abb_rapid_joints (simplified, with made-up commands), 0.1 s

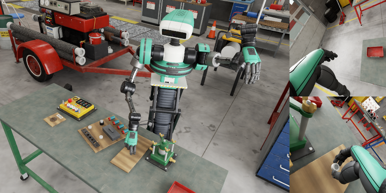R joints 16 20 -20 84 10 -58 23, 538 -221 43, 0 0 -100, 100 -5 0, 19, tips 15 30 124, 24 64 125, 6 64 125, -9 40 58, -21 40 53. L joints 106 39 -51 71 61 -108 27, 538 288 643, 0 0 -100, -99 -12 0, 96, tips 15 12 123, 21 -106 124, 4 -106 125, -13 -107 122, -28 -104 102. Torso joints 443. Base. Camera 1498 -176 1103, -83 0 -55, -5 100 7
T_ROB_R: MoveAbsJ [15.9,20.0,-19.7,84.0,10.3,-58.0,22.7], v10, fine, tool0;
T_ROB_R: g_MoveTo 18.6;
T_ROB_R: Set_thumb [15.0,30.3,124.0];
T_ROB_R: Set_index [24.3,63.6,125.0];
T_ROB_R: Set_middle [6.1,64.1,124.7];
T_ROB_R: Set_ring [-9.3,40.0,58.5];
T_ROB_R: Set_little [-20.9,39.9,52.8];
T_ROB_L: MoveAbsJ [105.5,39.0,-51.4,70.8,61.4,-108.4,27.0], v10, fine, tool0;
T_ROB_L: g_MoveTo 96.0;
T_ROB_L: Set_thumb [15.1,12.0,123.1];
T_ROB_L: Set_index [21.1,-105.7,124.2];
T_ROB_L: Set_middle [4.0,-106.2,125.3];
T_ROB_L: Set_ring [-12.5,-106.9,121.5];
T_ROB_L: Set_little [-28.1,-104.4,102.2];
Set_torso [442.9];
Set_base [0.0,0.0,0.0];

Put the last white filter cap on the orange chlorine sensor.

T_ROB_R: MoveAbsJ [9.3,25.6,-15.2,92.6,13.5,-60.0,22.8], v400, fine, tool0;
T_ROB_R: g_MoveTo 3.6;
T_ROB_R: Set_thumb [16.0,41.7,120.9];
T_ROB_R: Set_index [23.3,57.9,123.3];
T_ROB_R: Set_middle [6.0,59.3,123.7];
T_ROB_R: Set_ring [-9.4,41.0,57.0];
T_ROB_R: Set_little [-20.5,39.7,53.1];
Set_base [-0.1,0.1,0.0];
